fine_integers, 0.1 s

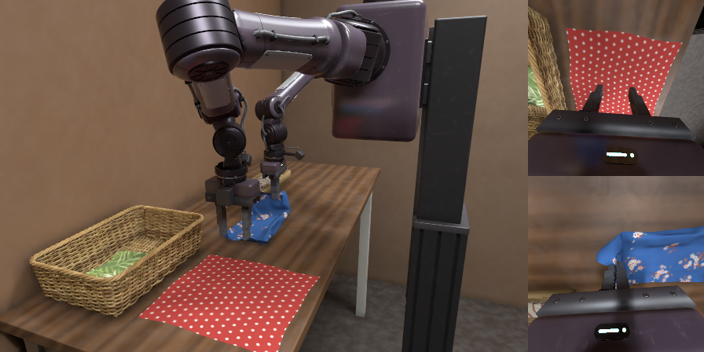R 376 -172 67, 0 0 -100, -5 100 0, 2. L 302 251 132, 0 0 -100, -100 0 0, 47. Base. Camera -73 930 489, 39 -88 -29, -92 -40 -3
37585,-17166,6668,765,-31392,3,243,30249,25101,13150,22253,-22173,-47,4661,0,0,0

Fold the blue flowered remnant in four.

37603,-16454,7232,787,-31380,-23,315,30239,25090,13151,22256,-22176,-54,4661,0,11,1
